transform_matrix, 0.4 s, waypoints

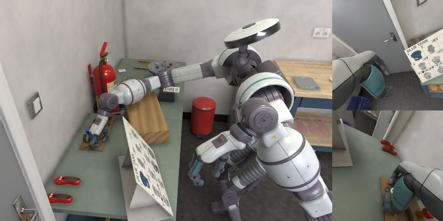R 869 6 7, 1 5 -100, 60 80 5, 14, tips 24 34 133, 26 83 135, 9 54 93. L 417 594 383, 0 0 -100, -97 -26 0, 40, tips 21 -27 153, 30 -88 155, 6 -88 154. Base. Camera 605 1150 1006, -7 -83 -56, -100 7 3
right matrix: -0.798 0.602 0.011 0.869 0.602 0.797 0.051 0.006 0.022 0.047 -0.999 0.007; gripper: 0.014; thumb: 0.024 0.034 0.133; index: 0.026 0.083 0.135; middle: 0.009 0.054 0.093
left matrix: 0.256 -0.967 0.001 0.417 -0.967 -0.256 0.001 0.594 -0.001 -0.002 -1.000 0.383; gripper: 0.040; thumb: 0.021 -0.027 0.153; index: 0.030 -0.088 0.155; middle: 0.006 -0.088 0.154
base: 0.000 0.000 0.000

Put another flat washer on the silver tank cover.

right matrix: -0.796 0.605 0.011 0.869 0.604 0.795 0.054 0.006 0.024 0.050 -0.998 0.004; gripper: 0.013; thumb: 0.024 0.035 0.133; index: 0.026 0.081 0.135; middle: 0.009 0.055 0.092
left matrix: 0.261 -0.965 -0.004 0.417 -0.965 -0.261 0.000 0.593 -0.001 0.004 -1.000 0.383; gripper: 0.041; thumb: 0.021 -0.026 0.153
